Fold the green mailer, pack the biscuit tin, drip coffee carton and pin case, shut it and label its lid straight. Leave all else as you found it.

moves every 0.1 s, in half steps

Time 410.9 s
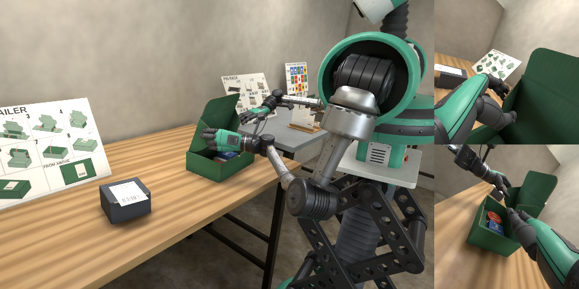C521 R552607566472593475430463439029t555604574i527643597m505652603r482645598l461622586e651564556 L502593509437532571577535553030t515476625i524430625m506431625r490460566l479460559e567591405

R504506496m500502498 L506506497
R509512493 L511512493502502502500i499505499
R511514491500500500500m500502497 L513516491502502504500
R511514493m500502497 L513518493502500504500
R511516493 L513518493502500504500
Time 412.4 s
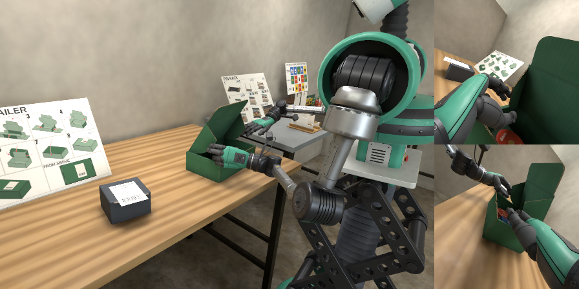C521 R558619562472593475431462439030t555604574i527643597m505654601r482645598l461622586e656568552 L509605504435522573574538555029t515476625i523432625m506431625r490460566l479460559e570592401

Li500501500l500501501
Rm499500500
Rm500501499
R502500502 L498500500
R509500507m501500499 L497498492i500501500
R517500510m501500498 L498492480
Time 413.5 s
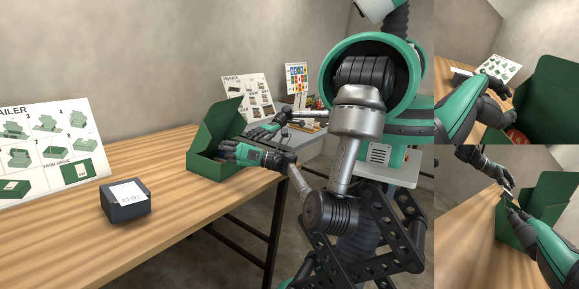C521 R566623556470591471434458437030t555604574i527643597m505654601r482645598l461622586e663569550 L521597495439528574577543547029t515476625i524432626m506431625r490460566l479461560e573590388

R494530483 L531458509468522501500
R494528495 L523462515466524500500
R498524498 L518462516468522503500
R500514500 L518462518468522503500
L518464518466522500500
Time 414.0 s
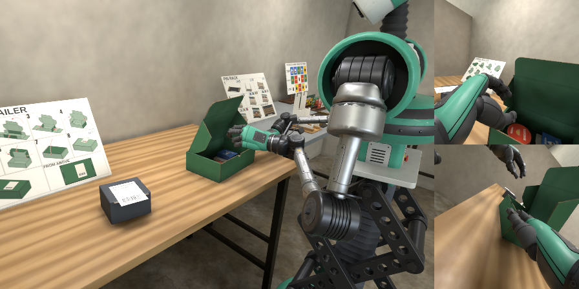C521 R565629554469590470435457438029t555604574i527644596m505653602r482646596l461622586e661572548 L528588499453549573583553518030t515476625i524431626m506431625r490460566l479461560e570588383

R500504500r501498502 L516464518466522500500e469496507
Rr501498503 L516464520466522500500e464496514
L516464520466524502500e463498522
Ri499500501 L516462522466522502500e466500533
L516460524468522503500e463502546
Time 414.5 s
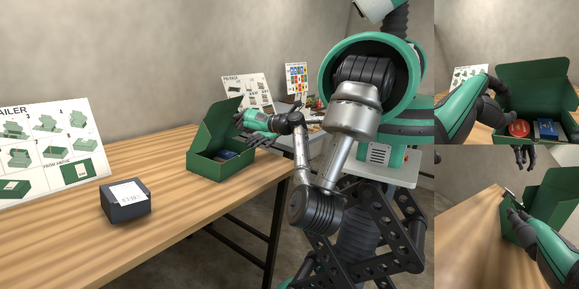C521 R565630554469590470435457438030t555604574i527644596m505653602r482647595l461622586e661572548 L533580503466570563583554485030t515476625i524431626m506431625r490460566l479461560e562587388

Rr501496505 L515456528468522503500e460500558
Ri499498502 L513456532466524502500
Ri498497503 L510448535466524502500
Rr501496505 L505440543467524505500
Ri499500499 L500432552469524509500
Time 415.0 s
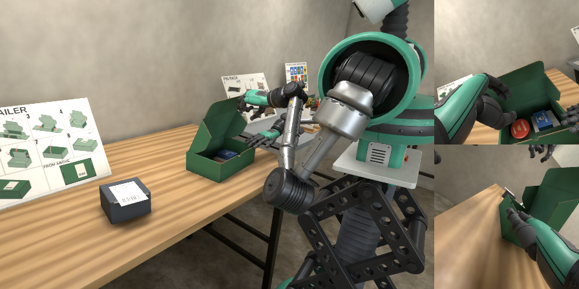C521 R565629554468590470435457438029t555604574i527642598m505653602r482646596l461622586e661572547 L536569510474584548577548457030t515476625i524431626m506431625r490460566l479461560e552586408

Ri499501498r501495504 L493424564473526511500e443456617
Ri499502497r501495505 L488418571477524512500e422426608
Ri499501499r501495504 L484414575481524512500e407398595
Ri499501499 L482418571483520510500e413388575
Rr501496505 L489448545489514507500e447422543
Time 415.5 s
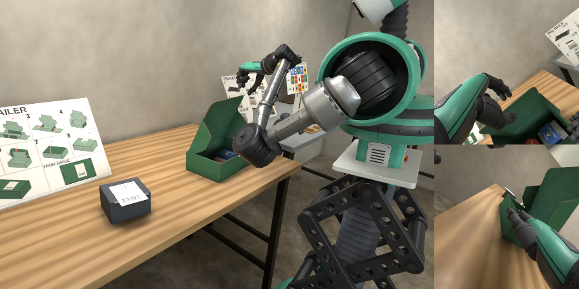C521 R565630554469590470435457437029t555604574i527643597m505653602r482645596l461622586e661572548 L533547528474591532559541431030t515476625i524431626m506431625r490460566l479461560e533566434

Ri498500500r501498503 L496478518
hold
Rr501495506
L498500500
hold
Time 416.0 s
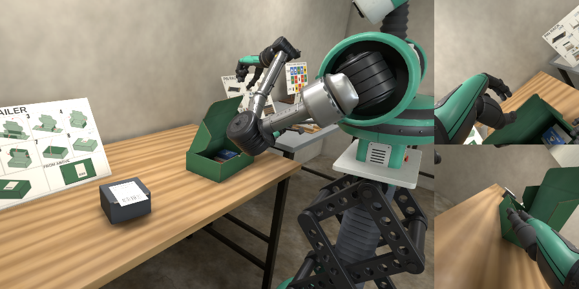C521 R565629554469590470435457437029t555604574i526643597m505653602r482646596l461622586e661572548 L533545530474591532556541428030t515476625i524431626m506431625r490460566l479461560e530562436

Ri499500500r501494506 L498500502
L498500502
Rr501494506
Ri499500500r501494507
Rr501494507
hold
Ri499500500 L480502516t500505500i500495500m500495500e486484497
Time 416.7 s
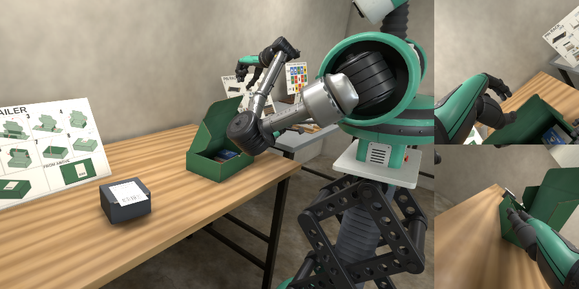C521 R565629554468590470435457437029t555604574i527642598m505653602r482645597l461622586e661572548 L532545531474591532556541429030t515476625i524431626m506431625r490460566l479461560e530562436

R500508500 L443502540502500502500t500510500i500489500m500490500e474468497
R500510500 L413502561t500515500i500484500m500485500e477466504
R500512500 L402502568504500502500t500516500i500484500m500484500e489472513
R500512500 L415510559506500503500
L437528541506500503500
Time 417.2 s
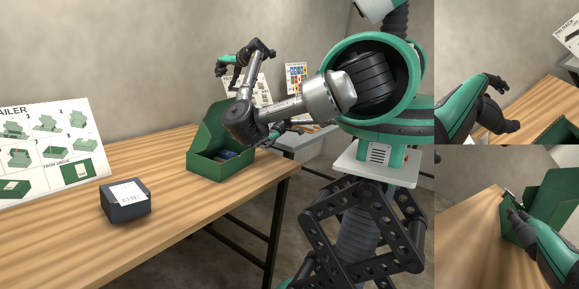C521 R564630554468590470436456438029t555604574i527643597m505653602r483646596l461622586e661572547 L512547545472590534556544429068t515494625i524411626m507411626r490460566l479461560e526555438

L468544521506500505500
L498550500508500505500
L520546484508500505500e517546470
Ri498500501m499500500r501492508 L533534475508500505500
Rr501492509 L537526472506500505500
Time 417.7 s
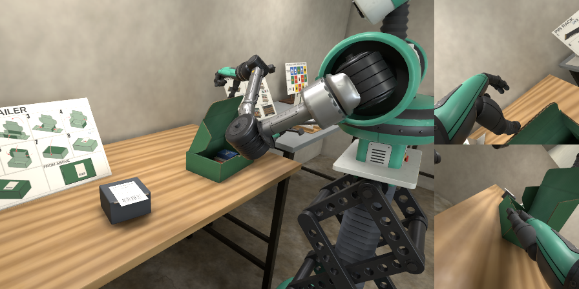C521 R564630553467590470436456438029t555604574i527643597m505653602r483646596l461622586e661573547 L514556544469587538554549432070t515495625i524411626m507411625r490460566l479461560e529563432

L537522472508500505500
Ri499501499m500500501 L539524472507500507500
Rr501491509 L539528470507500507500
Ri499500500 L539530472508500505500t500504499
Ri498501499m499499501r500491509 L537534472508500505500
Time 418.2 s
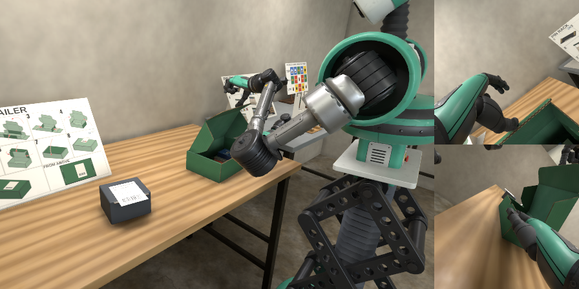C521 R564630553467590470436455437030t555604574i527643597m505655600r484645597l461622586e661573547 L524562536464582545551557436062t514487625i524411626m507411625r490460566l479461560e533571423

R500510500m499498502r500491509 L528530479506500505500t501510499
Rm499498503r499491509 L515520490t501513499
Lt501516500
Ri498500500m498499501r498491509 Lt501518499
Lt501519499
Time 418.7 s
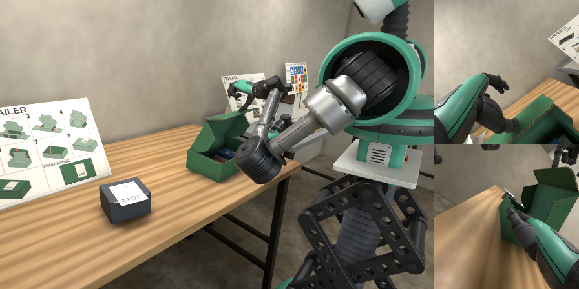C521 R564630553467589470437455437031t555604574i527645596m504654601r483645597l461622586e661573547 L527565533462580547550560437065t515490624i524411626m507411625r490460566l479461560e535574419

Lt501518499
Rm499500500r499491510 Lt501516499
Ri499499501m500499500 Lt501513498
Ri499498501m501499500
Rm501498501 Lt500507498
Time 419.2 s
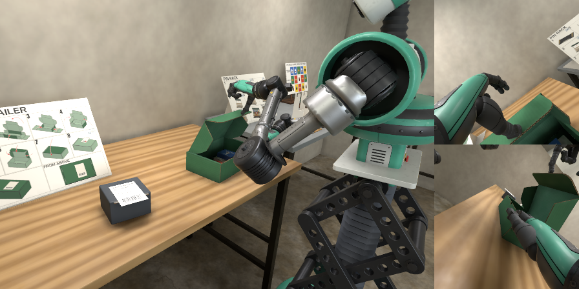C521 R564630553467590470436455438030t555604574i526644596m503653602r482645597l461622586e661573547 L527565533463580546550560437076t516502624i524411626m507411625r490460566l479461560e535574419

Ri500499500m501500500r500492509 Lt500505499
R504498504i500498501r500491509 Lt500504499
R511468513 Lt500503499
R521442526i500499502r500489510 Lt500501499
R533432544i501501500r500493507 Lt500500499
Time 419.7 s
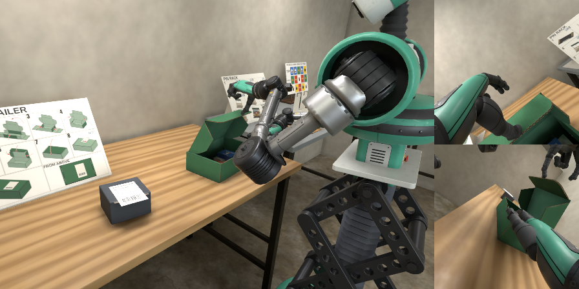C521 R566624556469590471435457437029t555604574i526642597m504653602r482637605l461622586e664570549 L527565533463581546550559437076t516501623i524411626m507411625r490460566l479461560e535574419

R533444544r500504496 Lt500498500
R521470528r501508492 Lt500497500
R505490509r501509491
Lt500499500
Lt500499501
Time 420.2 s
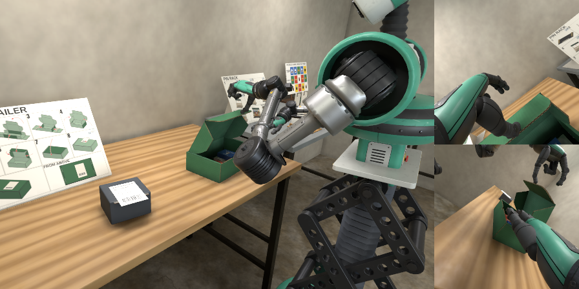C521 R571617562469591471434458437029t555604574i527643597m504653602r483645598l461622586e667565552 L527565533463581546550559437071t516496623i524411626m507411625r490460566l479461560e535574419

hold
hold
R502500500 Lt499500500
hold
hold
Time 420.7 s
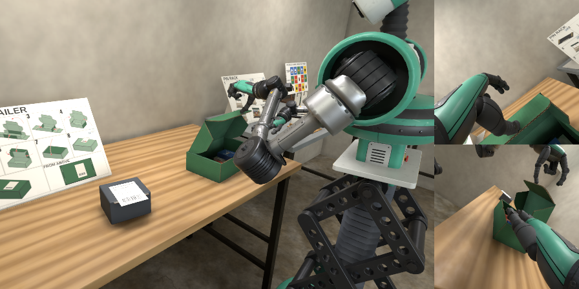C521 R571617562469591471434458437029t555604574i527643597m504653602r483645598l461622586e667565552 L527565533463581546550559437068t515494624i524411626m507411625r490460566l479461560e535574420

Lt500501500
hold
Lt500502500
Rt507495503i499497504m500499502
Rt522473517i497489512m500490510r500496503
Rt518443536i495474522m500478518r502488511l502496505
Rt489417546i496473520m500464519r504474519l506492510
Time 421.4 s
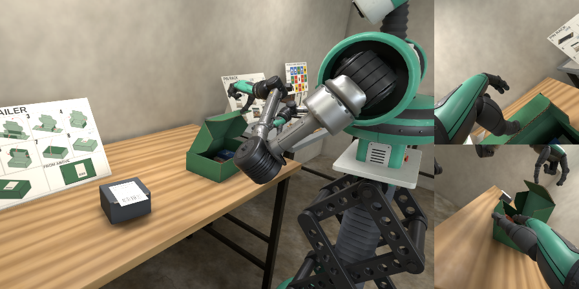C521 R571617562469591471434458437049t577569597i523627613m504638615r484637605l462621588e667565552 L527565533463581546550559437068t515494624i524411626m507411625r490460566l479461560e535574419

Rt443408535i497474516m500463514r504473517l510485514 Lt500503501
Rt447435517i498484508l508489510
Rt461464501r501485506
R500500500t486486497l502495503
Rt492500500i500498501m500497500r500492502l502496503 Lt500504500
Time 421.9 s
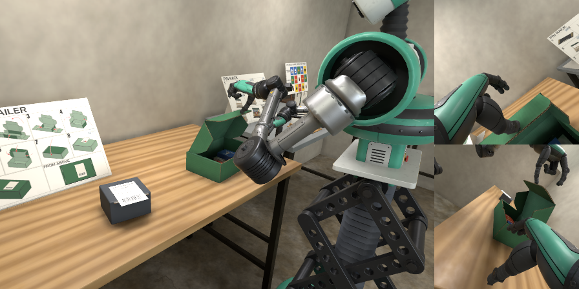C521 R571617562469591471434458437096t518489623i521605625m504607625r487608621l471604603e667565552 L527565533463581546550559437068t515494625i524411626m507411625r490460566l479461560e535574420

R494496499500498500500t496509501i500494501m500492500r500491501l502494503
R484492500t498512501i500489501m500488500r500487500l501492504
R478490502500496502500t499512500i500487500m500488500r500488500l500492504 Lt500504499
R478490502498496502500t500510500i500489500m500488500r500488500 Lt500505499
R478490500t500510500i500490500m500488500r500488500l500493503
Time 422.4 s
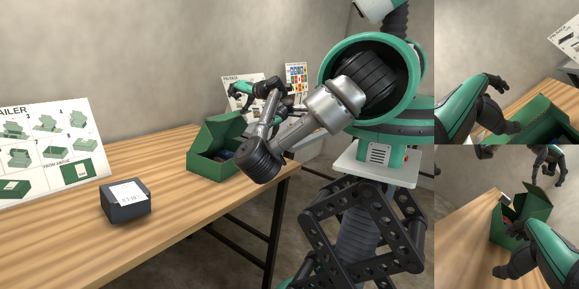C521 R567615562470590469437457436070t515505625i521589625m504590625r487591622l472594607e663566553 L527565533463580546550559437069t515495624i524411626m507411625r490460566l479461560e535574420

R480490500500496500500t500511500i500489500m500488500r500488500l500489502
R480490502500496500500t500505500i500496500m500495500r500495500l500489502
R478490502t500503500i500496500m500495500r500495500l500495500
R478490500498498502500t500499500m500499500l500498500 Lt500505500
R480490500498496502500t500513498i500492499m500496499
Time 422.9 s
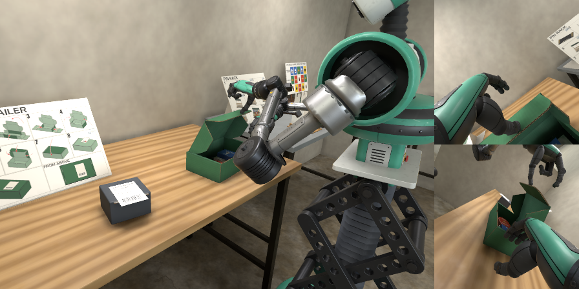C521 R561612562470590467439455435054t515512625i521581626m504581625r487580622l472583609e657566554 L527565533463580546550559437069t515495624i524411626m507411625r490460566l479461560e535574420

R478488500t500502500i500498500m500498500
R478490502500496502500t500511498i500493499m500495499l500499500
R478490500t500495500i500503500m500500501
R480490500500498502500t500496500 Lt499505499
R480490502498498500500
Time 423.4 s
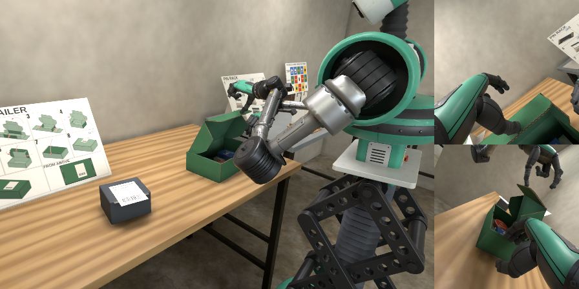C521 R556610562469589466441454434048t515516624i521579625m504579626r487580622l472582610e651566554 L527565533463580546550559437070t515495624i524411626m507411625r490460566l479461560e535574420

R478490502498496500500
R478490500
R478490500500496502500
R475502487
R473518471e482516484
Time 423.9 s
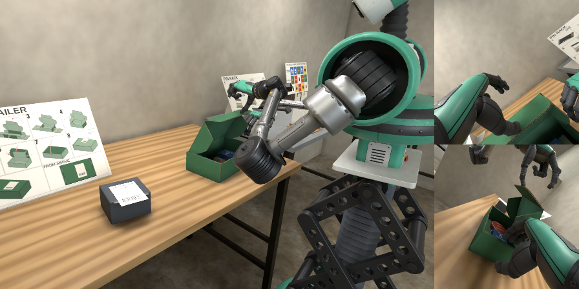C521 R550609561470588464443453432050t515514624i521580625m504579626r487580622l472582610e644566555 L527565534463580546550559437070t515496624i524411626m507411625r490460566l479461560e535574420

R481520472 Lt499504500
R492508485
hold
R500500500m500501499 Lt499503500
Rt500498500i500501500m499502499r500502500l500501500
R502502502t500493500i500507500m499509499r500507500l500507500
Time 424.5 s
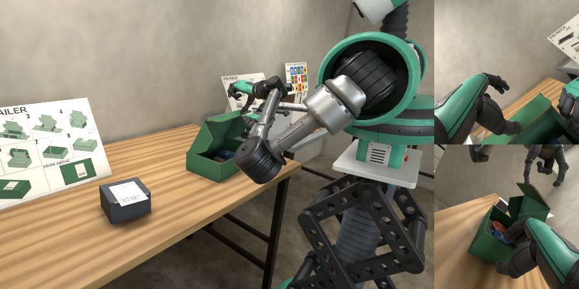C521 R548611558470588464443453432050t515514624i521580625m504579625r487580622l472582610e643568553 L527565534463580546550559437070t515495624i524411626m507411625r490460566l479461560e535574420

R505504507498500502500t500488500i500512500m499516499r500513500l501508499
R509506509496500504500t500484500i500516500m500524499r500516500l501511497
R509506509496500504500t500483500i500514501m500527498r500514500l500513494
R509506509496500504500m501522498r500510500 Lt500504499
R509506509i500505500m501514498r500506500
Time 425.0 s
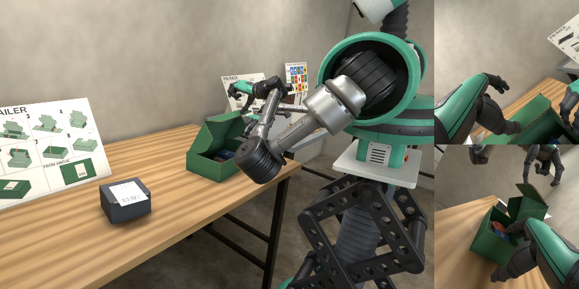C521 R550612560468586461444450434096t515493624i521600626m504609624r487599622l473596606e643568552 L527565533463580546550559437069t515495624i524411626m507411625r490460566l479461560e535574420

R509506509498500504500
R509506511496500504500m500501500
R509506511496500504500m500497501
R509506509i500501500m500494502 Lt500503500
R506506505498500502500m500493502
